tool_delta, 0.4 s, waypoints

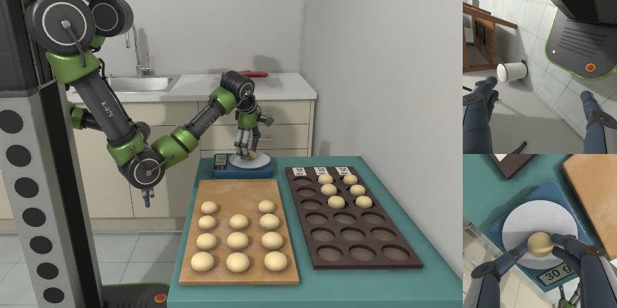R 48 441 1103, -1 100 0, -52 -1 -85, 35, tips 0 -27 145, 12 26 146, -12 26 146. L -308 638 1163, 20 76 -62, -24 65 72, 126, tips 0 75 145, 12 -74 147, -12 -74 147. Base. Camera 1351, -1 38 93, 100 2 0

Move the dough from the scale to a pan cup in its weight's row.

R514507486501500499483t500506499i500496499m500495499 L500500500 B500501500
